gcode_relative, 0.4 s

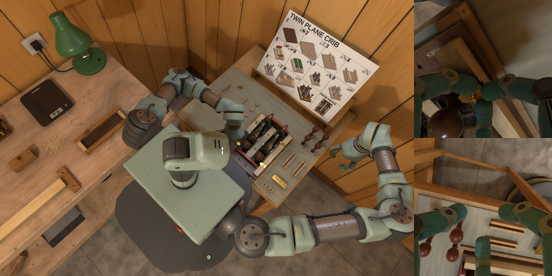R 559 -312 146, 0 0 -100, -96 26 0, 39, tips 0 -28 146, 24 14 147, -24 14 146. L 357 65 43, 2 -14 -99, -1 99 -14, 9, tips 0 6 131, 14 -7 132, -14 -6 132. Base. Camera -53 -159 1153, 28 27 -92, 70 -72 0

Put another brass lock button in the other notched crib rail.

T1 G91 G1 X0.0 Y0.0 Z0.0 A0.0 B0.0 C0.0 S39.6
T2 G91 G1 X0.1 Y0.0 Z-0.8 A0.0 B0.0 C0.0 S0.0
